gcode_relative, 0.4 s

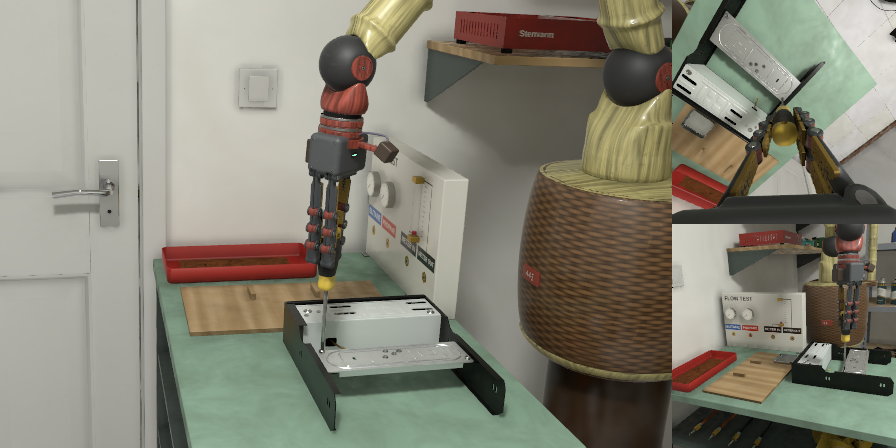R 642 159 229, 5 -1 -100, 71 71 3, 31. Camera 976 1344 620, -27 -92 -27, -96 26 5

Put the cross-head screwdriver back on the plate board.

G91 G1 X-0.6 Y-0.4 Z13.9 A0.0 B0.0 C0.0 S21.5
